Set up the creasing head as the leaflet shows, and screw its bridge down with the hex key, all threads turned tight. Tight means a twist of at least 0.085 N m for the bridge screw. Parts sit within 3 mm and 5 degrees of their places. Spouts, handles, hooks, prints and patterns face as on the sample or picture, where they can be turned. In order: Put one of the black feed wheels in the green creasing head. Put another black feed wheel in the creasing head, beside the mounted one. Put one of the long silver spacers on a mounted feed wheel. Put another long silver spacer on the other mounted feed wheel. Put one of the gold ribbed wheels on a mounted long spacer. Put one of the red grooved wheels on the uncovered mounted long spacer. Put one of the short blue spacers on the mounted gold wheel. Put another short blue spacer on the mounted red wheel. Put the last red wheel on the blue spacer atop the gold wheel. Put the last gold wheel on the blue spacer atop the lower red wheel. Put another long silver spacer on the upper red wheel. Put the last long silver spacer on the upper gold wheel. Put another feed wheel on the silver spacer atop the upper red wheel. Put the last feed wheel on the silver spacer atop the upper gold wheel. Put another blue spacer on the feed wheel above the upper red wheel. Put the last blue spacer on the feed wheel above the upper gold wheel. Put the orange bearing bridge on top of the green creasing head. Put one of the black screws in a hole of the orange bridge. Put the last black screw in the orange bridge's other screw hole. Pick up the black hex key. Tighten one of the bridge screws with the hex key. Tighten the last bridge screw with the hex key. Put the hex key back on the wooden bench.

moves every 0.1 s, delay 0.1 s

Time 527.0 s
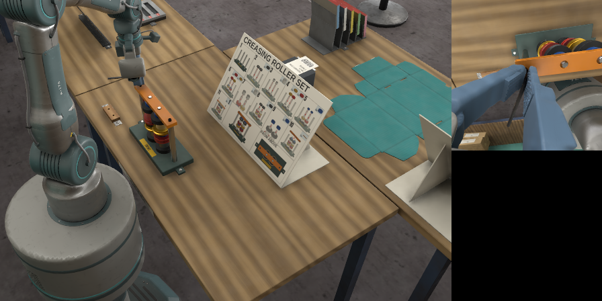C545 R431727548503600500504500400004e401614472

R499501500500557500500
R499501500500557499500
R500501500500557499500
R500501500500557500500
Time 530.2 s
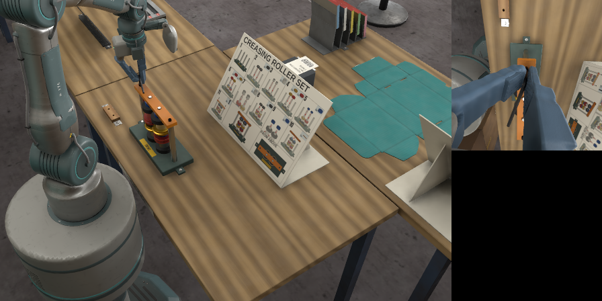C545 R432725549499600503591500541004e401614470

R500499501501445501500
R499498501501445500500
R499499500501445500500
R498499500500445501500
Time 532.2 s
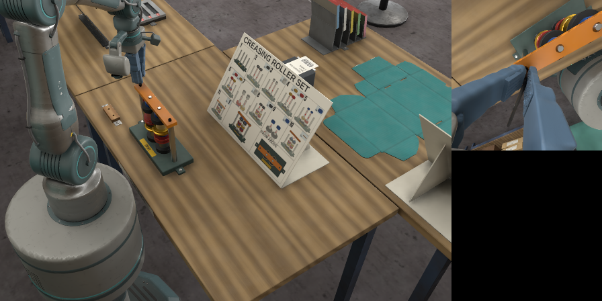C545 R430725548503600499485499401004e401614471

R501501498501458500500
R500502498500472500500
R500503499500486500500
R500504499
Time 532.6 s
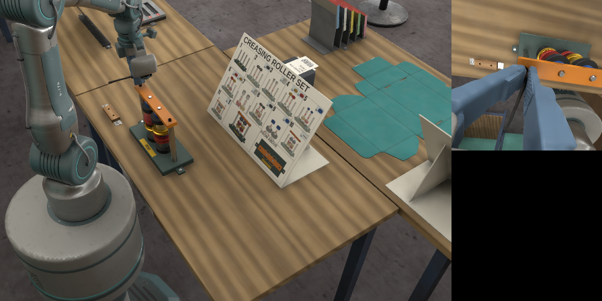C545 R431726548503600501546500411004e401614470

R500503499
R499501499500500500500
hold
hold
R499501499500508500500
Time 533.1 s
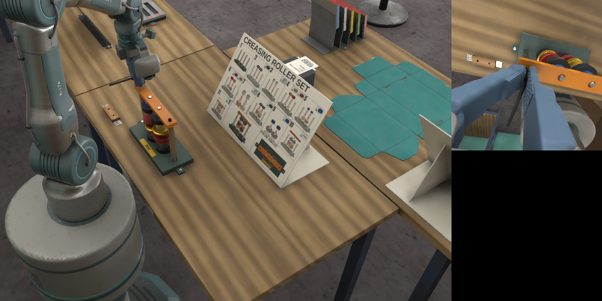C545 R431727548503600502550500413004e401614471

R499501499500518500500
R499500499500534500500
R499500500500549500500
R499501500500556500500
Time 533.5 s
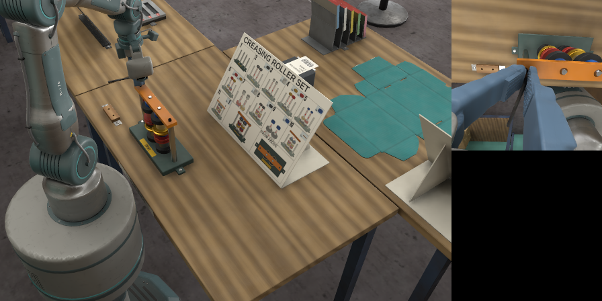C545 R431727548503600501524500403004e401614471

R499501500500557500500
R499501500500557500500
R499501500500557500500
R500501500500557500500
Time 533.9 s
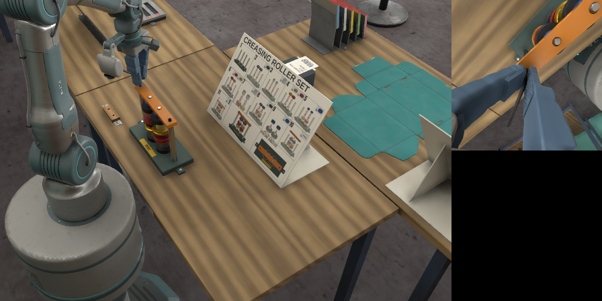C545 R430727549503600498444500417004e402615473

R500501500500557500500
R501501500500557500500
R501501500500556500500
R501501500500556499500
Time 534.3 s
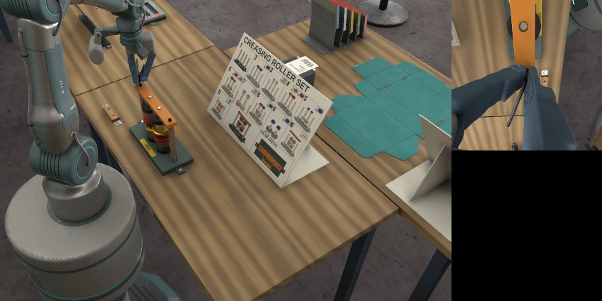C545 R430727550500600497401500486004e402615475

R501501499500557499500
R502501499500557500500
R502501499500557500500
R502501498500557499500
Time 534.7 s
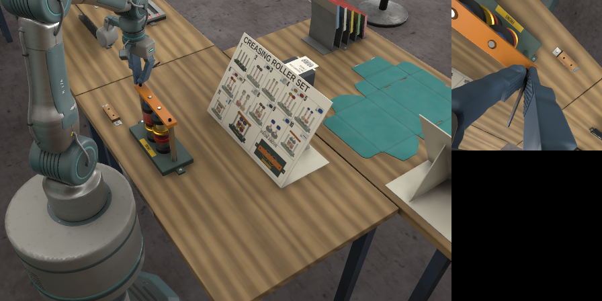C545 R431727550498600498424500564004e403615475

R501501498500557499500
R501501498500557499500
R501501497500557499500
R500501497500557499500
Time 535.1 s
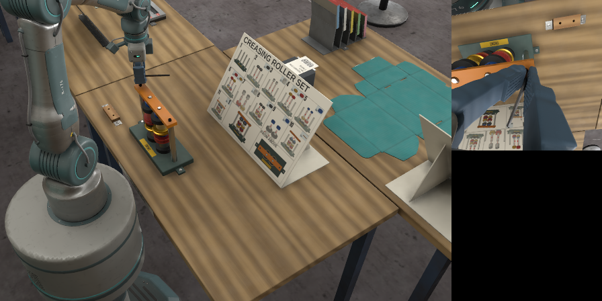C545 R432727550497600500497500600004e403615474

R500501497500557499500
R500501497499557500500
R499501497499557500500
R499501497499557499500
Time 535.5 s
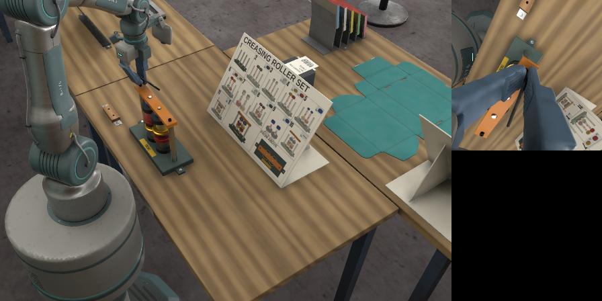C545 R432727549498600503573500568004e402615472

R499501497500554499500
R499501498500540500500
R499501498500524500500
R499500498499511500500
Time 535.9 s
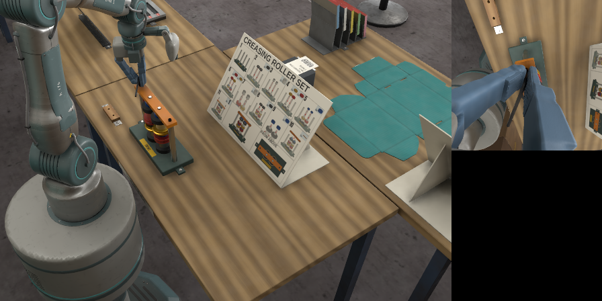C545 R432727548500600504600500501004e401614471

R499498499
R500495499500501500500
R500492499500499500500
R500493499500491500500
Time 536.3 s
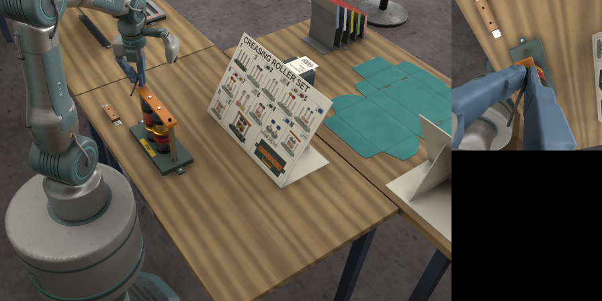C545 R432727548500600503600500491004e401614471

R500497499500479500500
R500499500500464500500
R500499500501452500500
R500499500501447501500
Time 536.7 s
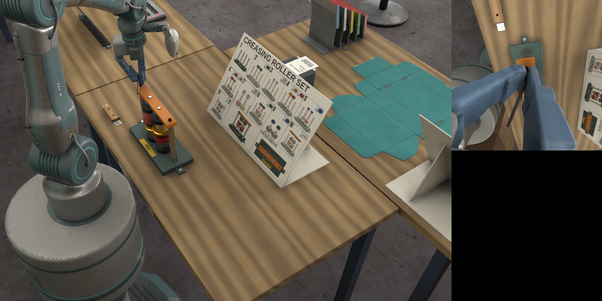C545 R432725549500600503597500523004e401614471

R500499500501445501500
R500499501500445501500
R500499501500445500500
R499499501501445500500
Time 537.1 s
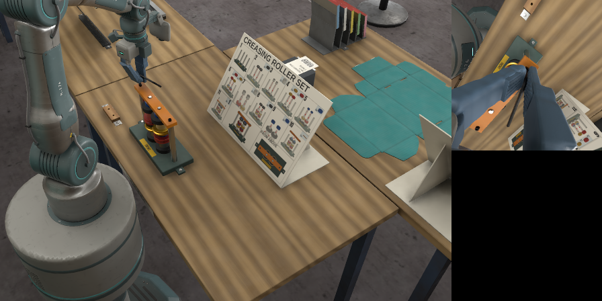C545 R432725549497600501550500586004e402614472

R498499500501445501500
R498499499500446501500
R498499500500446501500
R498498500500445500500
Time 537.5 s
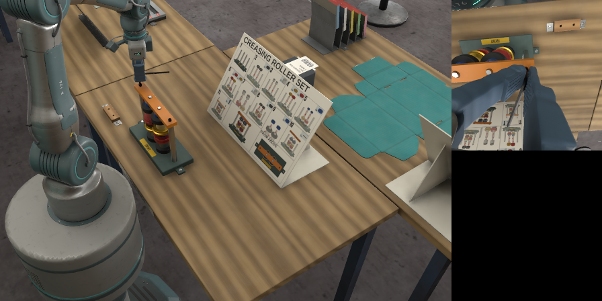C545 R432725550497600499471500596004e403615474

R498498499500445500500
R498499498500445501500
R499499498500445501500
R499499498501445501500
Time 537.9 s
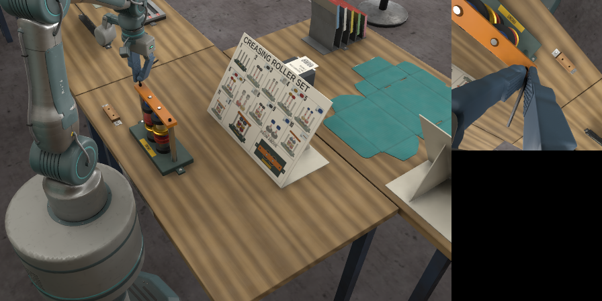C545 R431725550499600497410500543004e402615475

R498499498501445501500
R499499497500445500500
R499499497500445500500
R500499497500445500500
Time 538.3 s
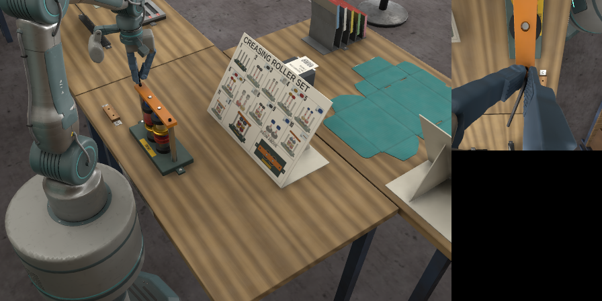C545 R430725549501600497407500462004e402615474

R500499497500445500500
R500499497500445500500
R500499497500445501500
R501499497500445501500
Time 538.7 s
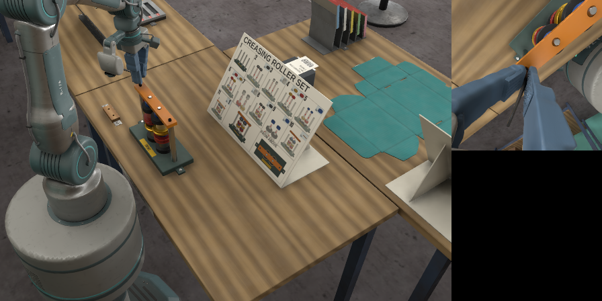C545 R430725549503600498465500406004e401614472

R501500498501448500500
R501501498501459500500
R500501498500472500500
R500503499500485500500
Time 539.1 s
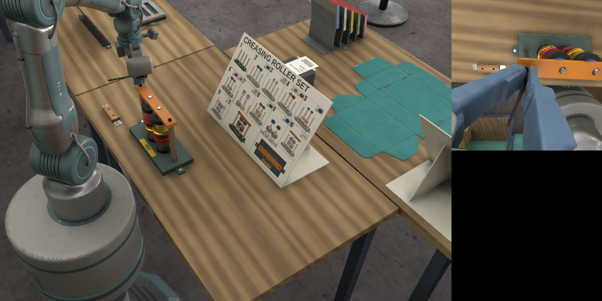C545 R431726548503600501538500407004e401614470

R500504499
R500503499
hold
hold
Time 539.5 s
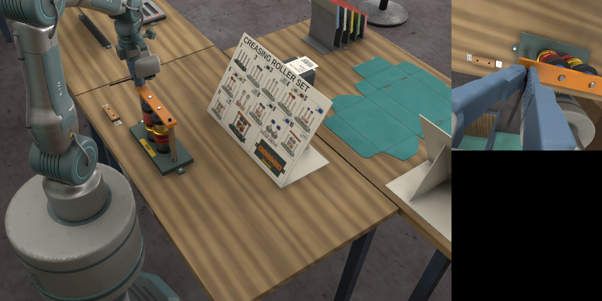C545 R431727548503600502550500413004e401614471

R499501499500508500500
R499501499500518500500
R499501499500534500500
R498501500500549500500
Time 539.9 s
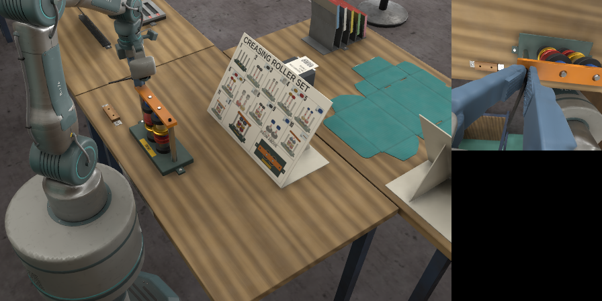C545 R431727548503600501533500406004e401614471

R498501500500556500500
R499501500500557500500
R499501501499557500500
R500501501499557500500
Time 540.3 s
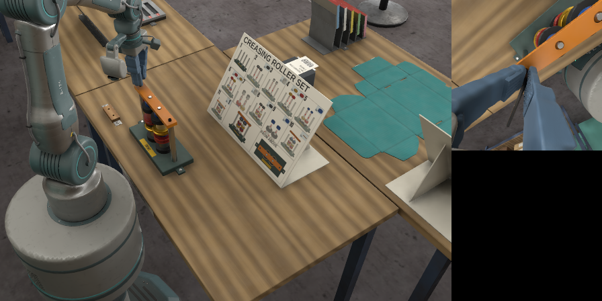C545 R430727549503600499454500411004e401615473

R500501501500557499500
R500501500501557499500
R501501500501557500500
R501501500500557500500
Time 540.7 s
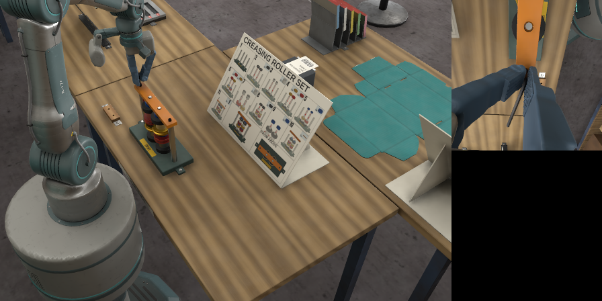C545 R430727550501600497403500476004e402615475

R501501500500557499500
R501501500500557499500
R501501499500557499500
R502501499500557500500
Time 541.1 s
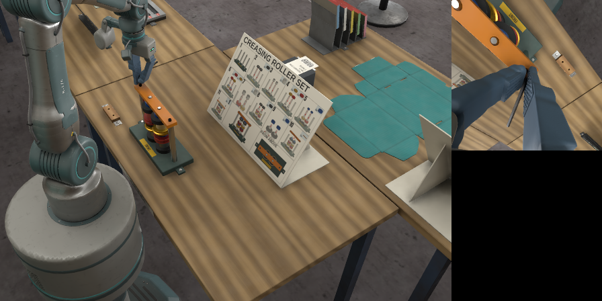C545 R431727550498600497417500556004e403615476

R501501498500557499500
R501501498500557499500
R501501498500557499500
R501501498500557499500
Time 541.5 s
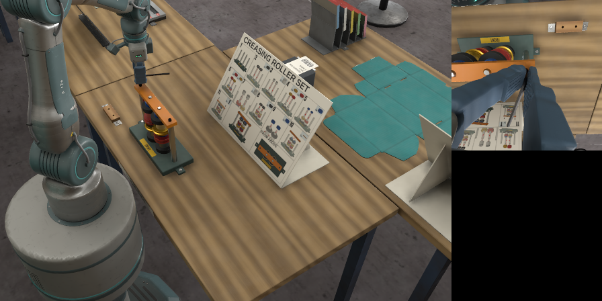C545 R432727550497600500487500599004e403615475

R501501497500557499500
R500501497500557499500
R500501497500557499500
R499501497500556499500
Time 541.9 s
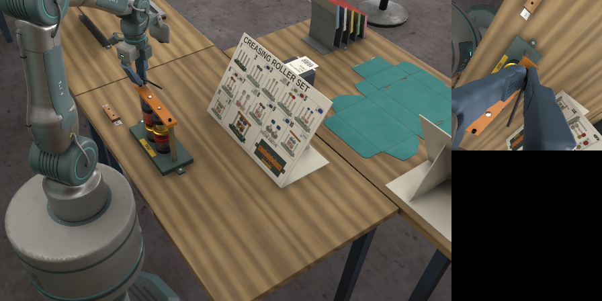C545 R432727549498600502566500575004e402615473

R499501497500556500500
R499501497499554500500
R499501498499541500500
R499501498499525499500
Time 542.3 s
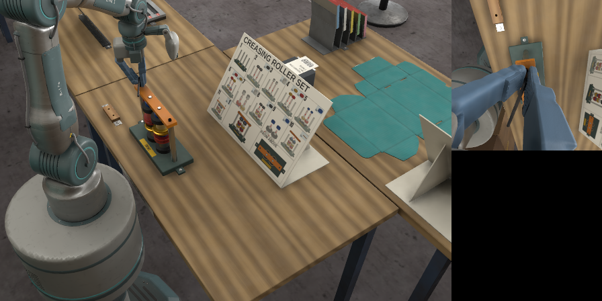C545 R432727548500600503600500506004e402614471

R499500499500511500500
R500498499
R500495499500501500500
R500492499500499499500
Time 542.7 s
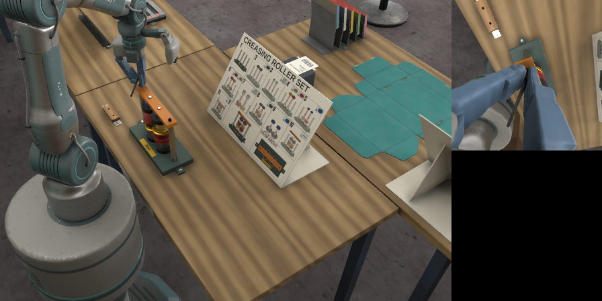C545 R432727548500600503600500491004e401614471

R500493499501491500500
R500497499500480501500
R500499500500464500500
R500499500500451500500
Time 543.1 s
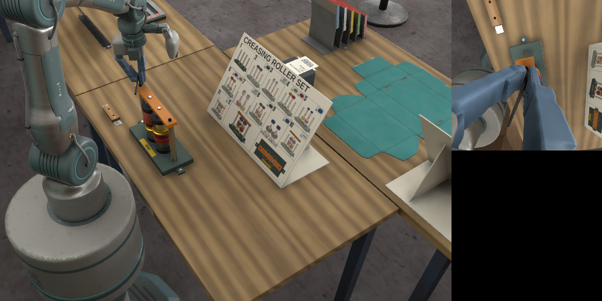C545 R432725549500600503599500513004e401614470

R500499500501446501500
R500499500501446501500
R500499501501446500500
R499498501500445500500
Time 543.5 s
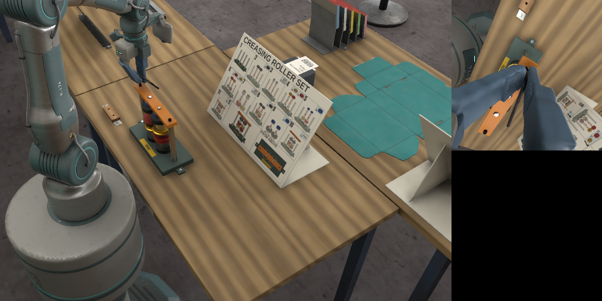C545 R432725549497600502560500580004e402614472

R499499500500445501500
R499499500500445501500
R498499500500445501500
R498499500501445501500
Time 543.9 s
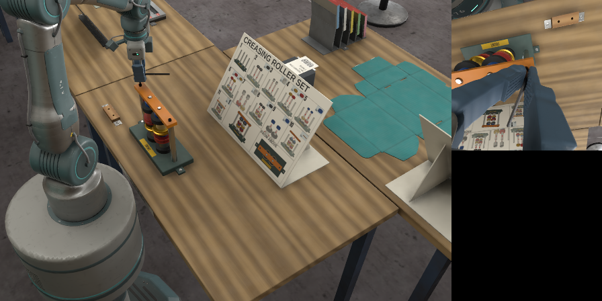C545 R432725550497600499481500598004e403615474

R498499500501445501500
R498499499500445500500
R498499498500445500500
R499499498500445501500
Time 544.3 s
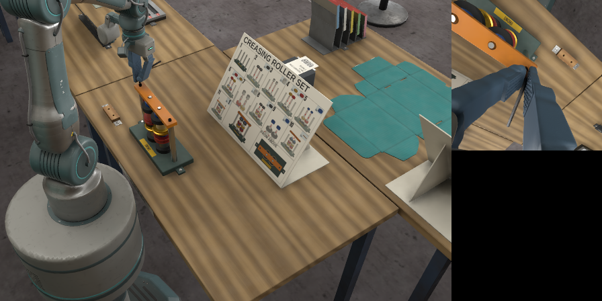C545 R431725550498600497415500552004e403615475

R499498498500445501500
R498498498500445500500
R498499497501445500500
R499499497500446501500
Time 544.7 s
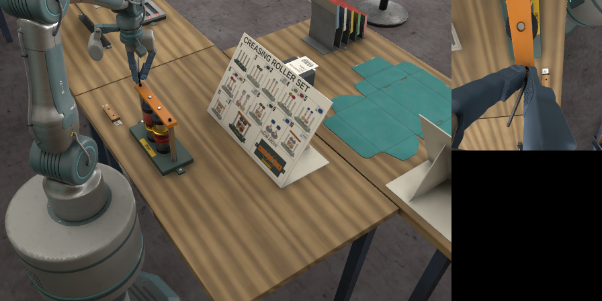C545 R430725550501600497404500472004e402615474

R500499497500446501500
R500499497500445500500
R500499497501445500500
R500499497500445500500
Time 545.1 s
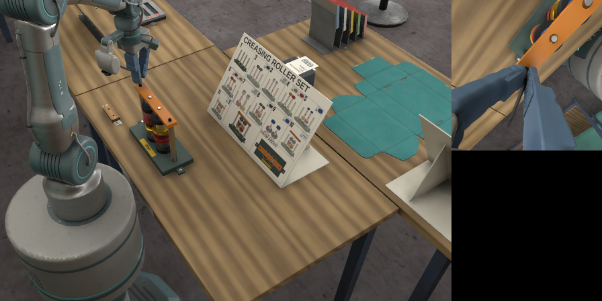C545 R430725549503600498455500411004e401615473

R501500497500445500500
R501500498500447501500
R501500498500458501500
R501501498501472500500
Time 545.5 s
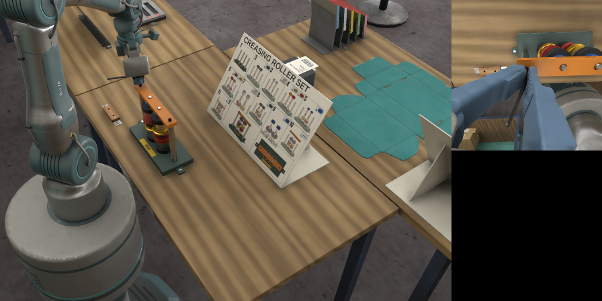C545 R431726548503600500532499405004e401614471

R500503499501486500500
R499504499
R500503499500499500500
hold
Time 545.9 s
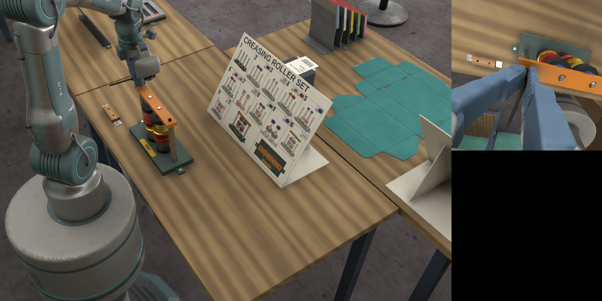C545 R431727548503600502549500413004e401614471

hold
R499501499500508500500
R499501499500518500500
R499501499499534499500
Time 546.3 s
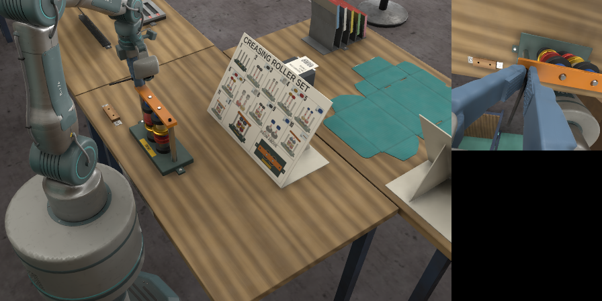C545 R431727548503600502543500410004e401614471

R498501500499549499500
R498501500500556500500
R499501500501557500500
R499501501500557500500
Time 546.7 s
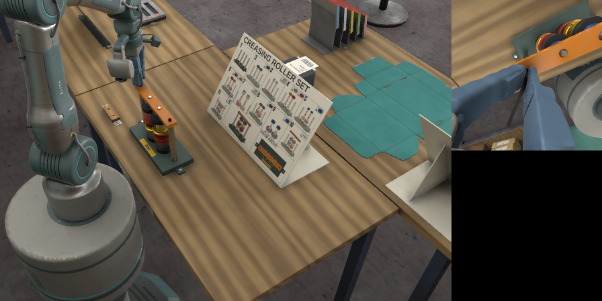C545 R430727549503600499473500404004e401615473

R499501501500557500500
R500501501500557500500
R500501501500557500500
R501501500500557500500
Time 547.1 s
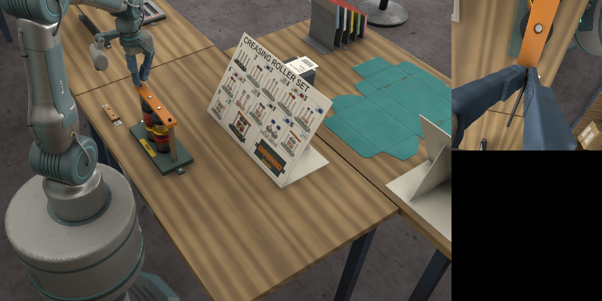C545 R430727549501600497410500456004e402615475

R501501500501557499500
R501501500500557499500
R501501500500557499500
R501501499500557500500
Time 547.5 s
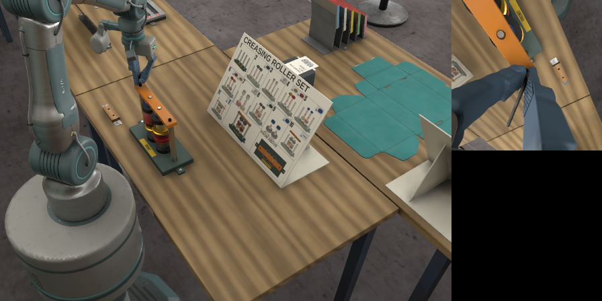C545 R431727550499600497407500538004e403615476

R501501499500557499500
R501501499500557499500
R501501498500557499500
R501501498500557499500
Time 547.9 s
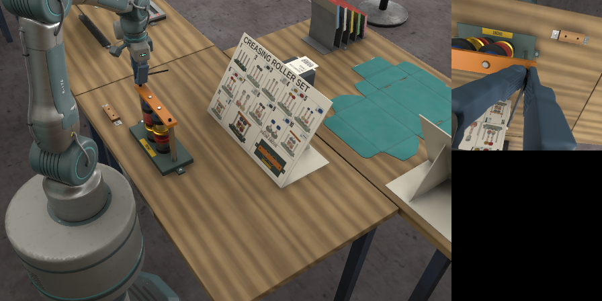C545 R432727550497600499467500594004e403615475

R501501498500557499500
R501501497500557499500
R500501497500557499500
R500501497500557499500
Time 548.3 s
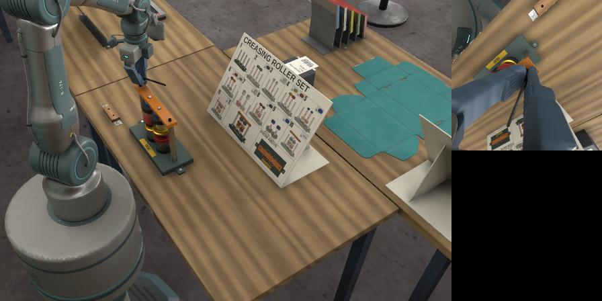C545 R432727549497600502548500587004e403615474

R499501497500557499500
R499501497500557500500
R499501497500555500500
R499501498499541500500
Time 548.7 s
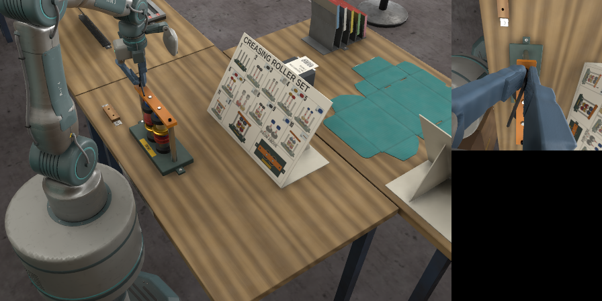C545 R432727549499600504598500522004e402614472

R499501498499524500500
R499500499500511500500
R500499499
R500495499
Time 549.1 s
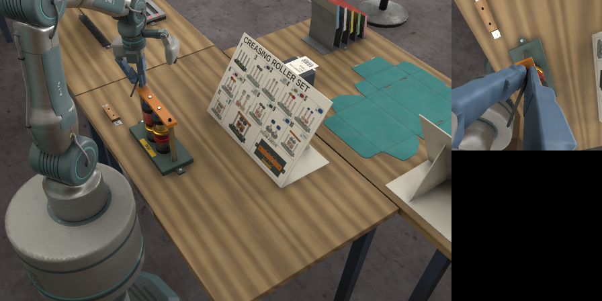C545 R432728548500600503600500491004e401614471

R500492499500499500500
R500493499500491500500
R500497499500480500500
R500499500500464500500
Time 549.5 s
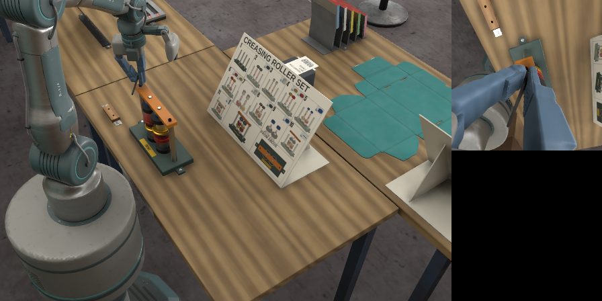C545 R432726548500600503600500500004e401614470

R500499500500452500500
R500499500500447500500
R500499500501445501500
R500499501501445501500
